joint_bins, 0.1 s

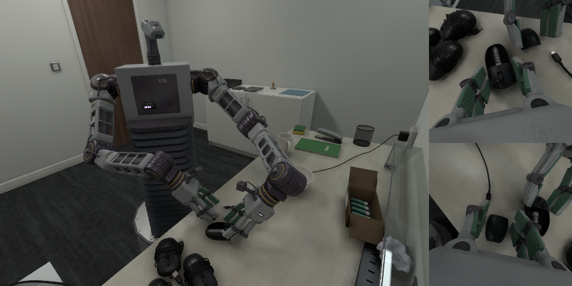R joints 46 2 -52 75 -122 66 -33, 600 207 30, 11 66 -74, 99 -16 0, 54. L joints 55 31 -39 51 -92 94 -92, 691 265 31, -10 -63 -77, -99 16 0, 54. Torso joints 247. Camera 1167 181 544, -90 8 -42, 11 99 -4

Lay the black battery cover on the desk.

128 128 128 128 128 128 128 128 128 128 128 128 128 128 128 104 128
